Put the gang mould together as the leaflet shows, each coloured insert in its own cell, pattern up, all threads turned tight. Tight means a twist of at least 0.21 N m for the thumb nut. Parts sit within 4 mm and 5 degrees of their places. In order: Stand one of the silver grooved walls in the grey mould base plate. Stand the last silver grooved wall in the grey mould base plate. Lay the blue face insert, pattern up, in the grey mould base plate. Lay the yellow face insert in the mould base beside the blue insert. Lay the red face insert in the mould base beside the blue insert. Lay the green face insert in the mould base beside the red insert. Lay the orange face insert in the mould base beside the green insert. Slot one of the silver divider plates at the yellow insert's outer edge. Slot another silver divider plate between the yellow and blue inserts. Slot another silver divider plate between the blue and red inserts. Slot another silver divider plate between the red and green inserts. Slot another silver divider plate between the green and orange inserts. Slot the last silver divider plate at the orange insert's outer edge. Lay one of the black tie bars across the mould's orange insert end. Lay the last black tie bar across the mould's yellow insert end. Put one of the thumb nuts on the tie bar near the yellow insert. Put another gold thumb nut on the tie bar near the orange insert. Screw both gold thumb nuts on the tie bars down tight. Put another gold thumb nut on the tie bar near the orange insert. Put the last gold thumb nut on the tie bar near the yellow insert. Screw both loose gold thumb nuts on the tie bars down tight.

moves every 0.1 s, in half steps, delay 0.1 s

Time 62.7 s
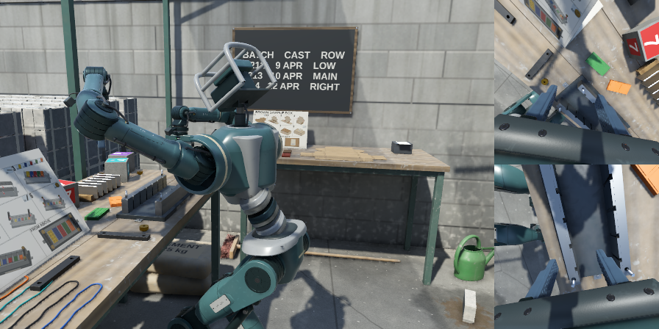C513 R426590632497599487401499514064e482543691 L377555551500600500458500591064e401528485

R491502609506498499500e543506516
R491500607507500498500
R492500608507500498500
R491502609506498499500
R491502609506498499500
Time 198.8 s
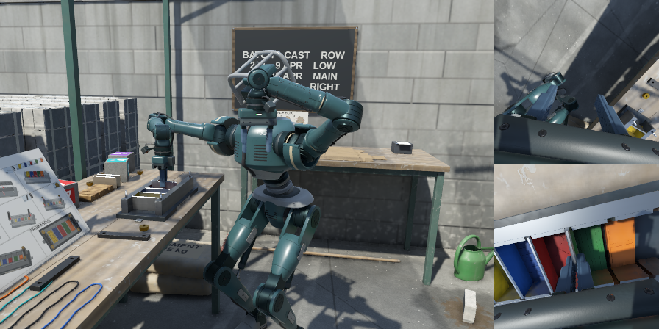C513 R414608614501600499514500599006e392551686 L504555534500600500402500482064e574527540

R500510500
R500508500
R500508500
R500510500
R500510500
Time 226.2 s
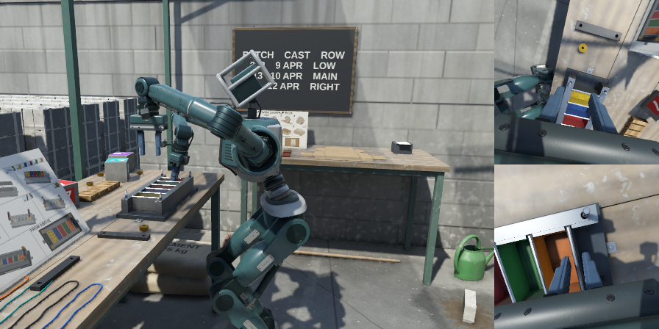C513 R418608642479598503514500599021e415539713 L417563550500600500400500504042e481532518

R486454535499448494500 L481542450498432499500e506512492
R483456545501434493500 L481542450500432500500
R482454547502430494500 L481542450499432502500
R482454547504428495500 L481542450499432502500
R482454547505426494500 L482544451500434500500
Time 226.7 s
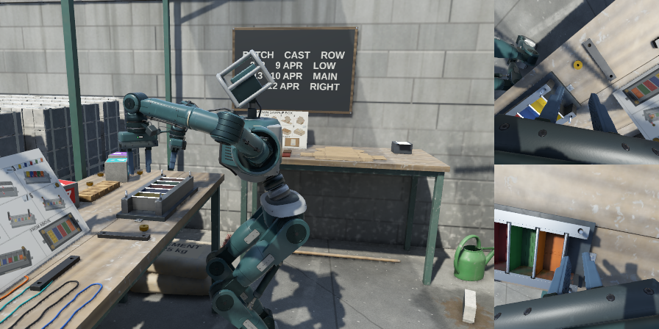C513 R414594651484598494468501595021e421539730 L411575536500600500418500443042e482536516

R482454547505426494500 L481542450500434500500
R483454548504428495500 L481542450498434499500e493508499
R482454549505426496500 L481544452498436499500e492506501
R482454549505426496500 L482544458499442502500e493510499
R482452549508426496500 L489542469499458502500e494512498
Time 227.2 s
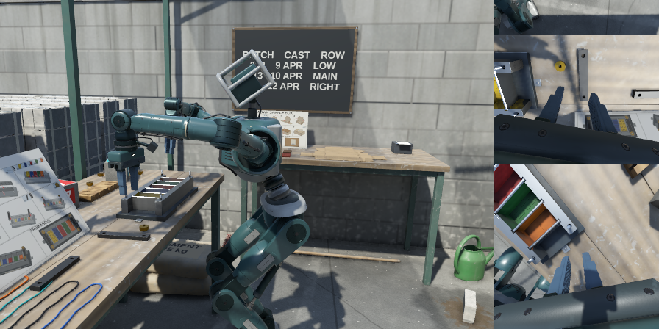C513 R409582664494599489415500553021e427542742 L406587523501600500467501406042e480539515

R481452551507428498500 L495536481500476500500
R481452551506428499500e513492513 L496522492500490500500
R481454551507426501500e518474509
R482454549507426501500e524462508
R479454550506428502500e527460508
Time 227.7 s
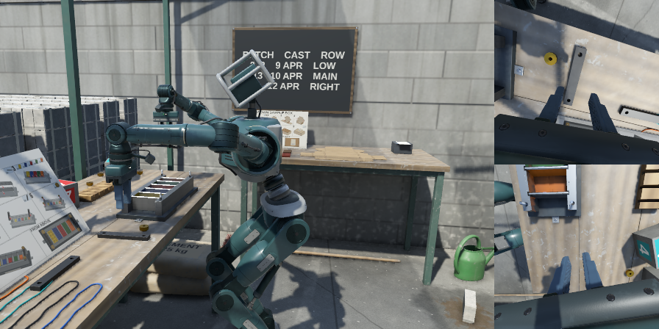C513 R404568678501600494401500487021e431540746 L404594518500600500488500401042e479541514

R479454550506430502500e528460506
R480456545506432502500e526462502
R486466535505446504500e522468502
R490476523503464502500e516478502
R495488514502480501500e507488501
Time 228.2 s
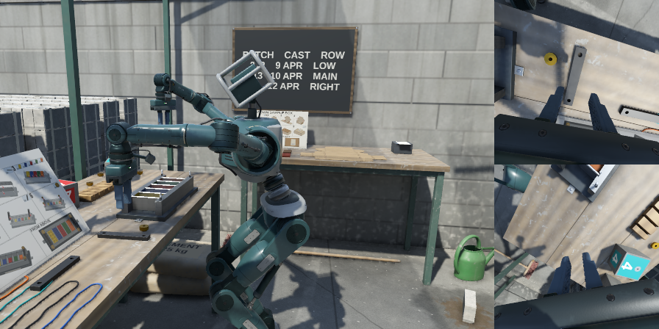C513 R399557690501600499427500432021e438530748 L404594518500600500488500401042e479541514

hold
hold
hold
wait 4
L494530505
L487560510
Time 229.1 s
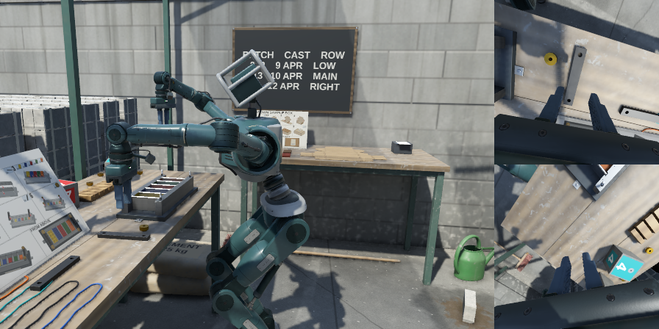C513 R398555692500600500433500426021e439529748 L404594518500600500488500401042e479541514

L488584509
L495592504e489540494
L500578500e495538494
L500556500
L499536502
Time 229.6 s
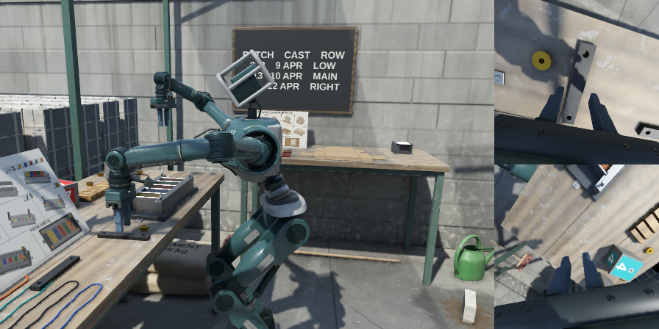C513 R398555692500600500433500426021e439529748 L402615520500600500488500401042e476549514

L500528500
L500516500
hold
hold
L502502501500500500460
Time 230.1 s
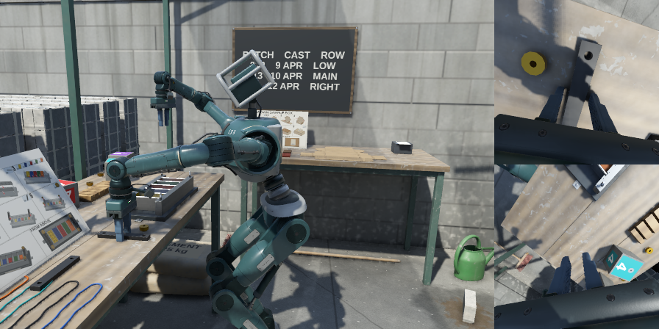C513 R398555692500600500433500426021e439529748 L402621520500600500488500401042e476551514

L502502501500500500460
L500502500500500500460
hold
hold
hold
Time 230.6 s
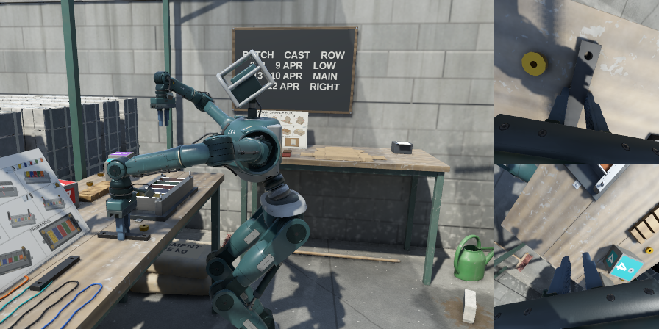C513 R398555692500600500433500426021e439529748 L402621520500600500488500401026e476551513

L501498498
L500474500
L499442504
L501414518500500500500
L504402534
L505406552
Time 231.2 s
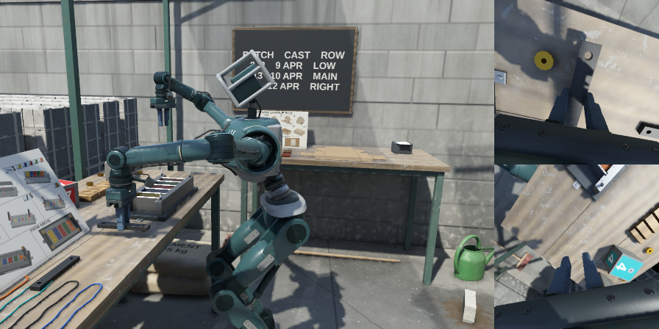C513 R398555692500600500433500426021e439529748 L402610522500600500488500401026e477548514

L509420567e499462512
L510438581500502500500e495464514
L513452591e489472514
L512464598e482474517
L513474601e480472520
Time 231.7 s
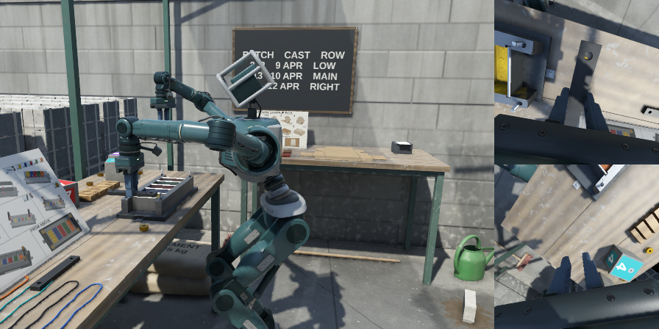C513 R398555692500600500433500426021e439529748 L405591541500600499487499401026e476540516

L514484602
L515490605
L515494605501502498500
L515498605
L513500604e461474541
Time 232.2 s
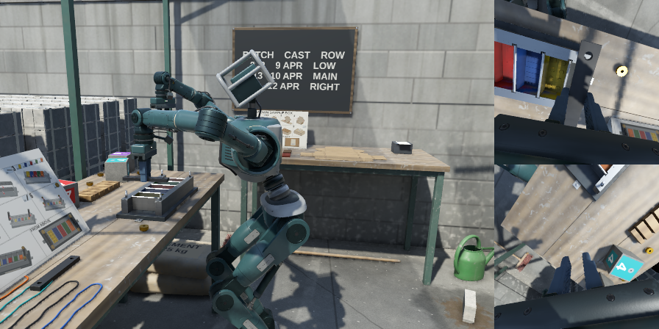C513 R398555692500600500433500426021e439529748 L409587572500600499487499401026e466532525

L514500602e460472548
L515500605502502501500e458476551
L515502605e456478557
L514502602e457478563
L514500602e457482568
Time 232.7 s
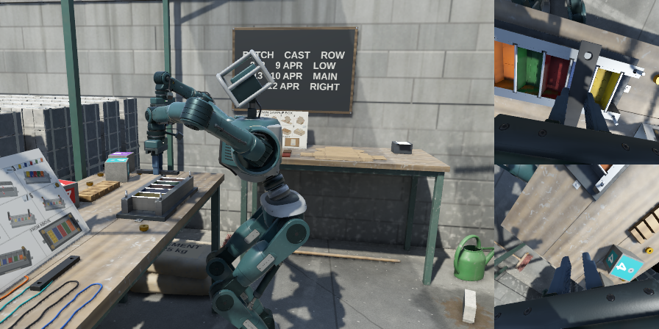C513 R398555692500600500433500426021e439529748 L413588598500600500486500401026e457526537

L513500604e460484575
L514502602e463484580
L514500602500502500500
L514500602
R500500500 L514508602
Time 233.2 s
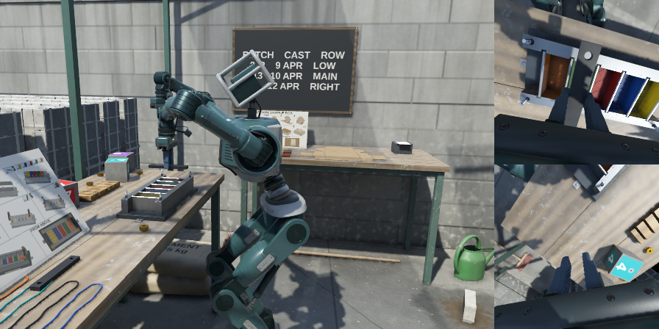C513 R398555692500600500433500426021e439529748 L417589626500600499485499401026e446522558

L514516597
L510526569
L505532539
L502522517
hold
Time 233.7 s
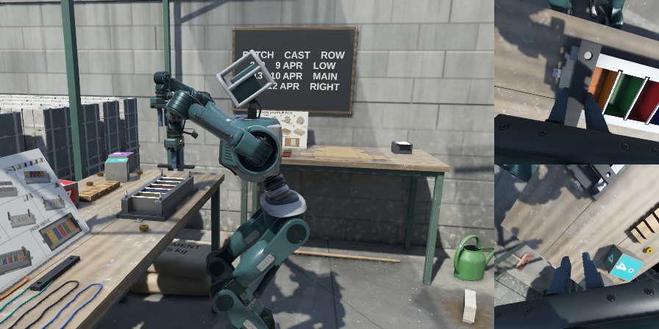C513 R398555692500600500433500426021e439529748 L420595648500600499485499401026e440524577

hold
hold
L498498499
hold
hold
L498498499
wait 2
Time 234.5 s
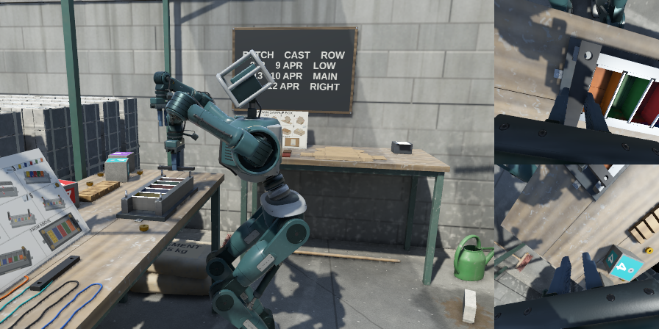C513 R398555692500600500433500426021e439529748 L420596648500600500485500401026e439524577

hold
L499498502
L496500505500502500500
L498504506
L500508503
L500508500
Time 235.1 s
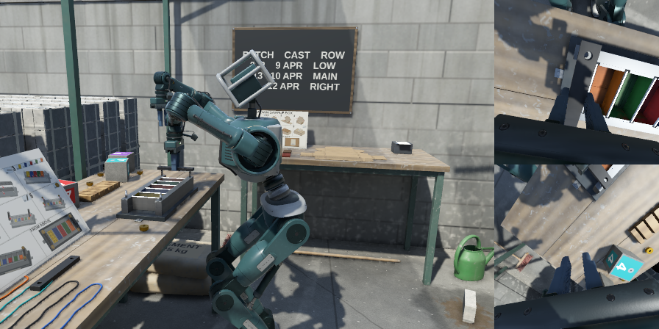C513 R398555692500600500433500426021e439529748 L419597649500600500484500401026e439525578

L500508500
L500508500
L500508500
L500508500
L500508500
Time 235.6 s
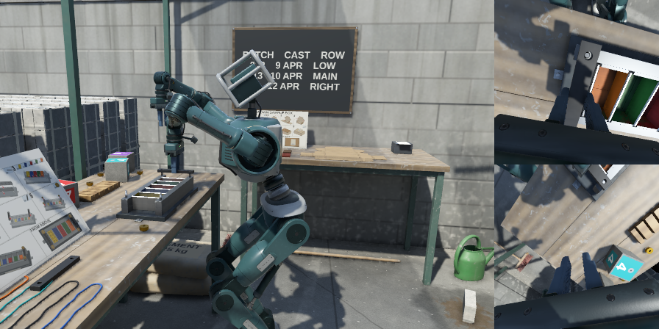C513 R398555692500600500433500426021e439529748 L419600649500600500484500401026e438526579

L500508500
L500508500
L501510498
L500498500
L500492500
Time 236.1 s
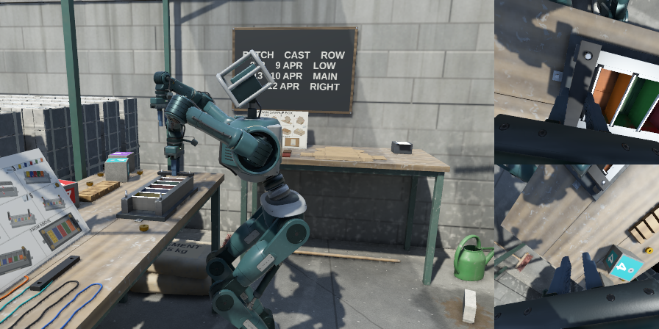C513 R398555692500600500433500426021e439529748 L419603649500600500484500401026e437527579

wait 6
L498498499
L500498497
hold
L502498497
hold
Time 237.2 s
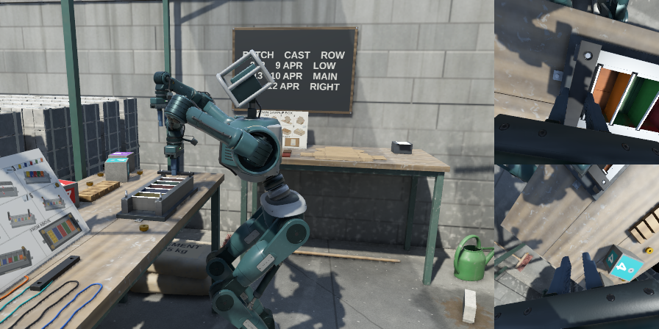C513 R398555692500600500433500426021e439529748 L419602649500600500484500401026e437527579

L503498500
hold
hold
L499498502
hold
L497498500
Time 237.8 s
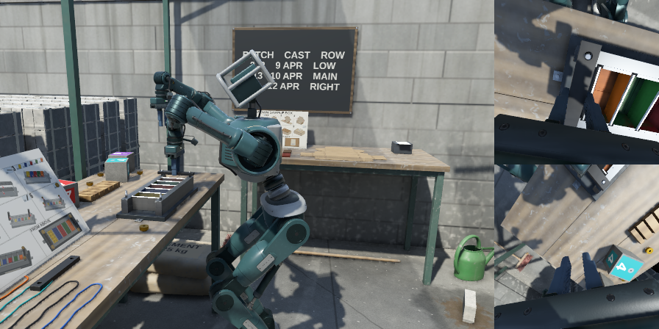C513 R398555692500600500433500426021e439529748 L419602649500600500484500401026e438527579

hold
L498498499
hold
L500498497
L501498496
L502498497
L502500497
